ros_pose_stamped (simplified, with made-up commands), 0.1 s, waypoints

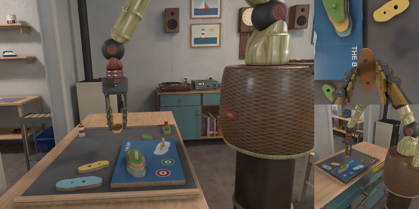R 622 -147 118, 1 2 -100, 95 -31 1, 35. Base. Camera 789 678 368, -37 -91 -21, -92 38 -3
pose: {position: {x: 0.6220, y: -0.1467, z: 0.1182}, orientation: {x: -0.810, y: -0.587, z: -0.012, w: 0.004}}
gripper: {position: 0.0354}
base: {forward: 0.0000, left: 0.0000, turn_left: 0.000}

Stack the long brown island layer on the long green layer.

pose: {position: {x: 0.6134, y: -0.0605, z: 0.1170}, orientation: {x: -0.787, y: -0.617, z: -0.014, w: 0.010}}
gripper: {position: 0.0248}
base: {forward: 0.0003, left: -0.0003, turn_left: 0.000}
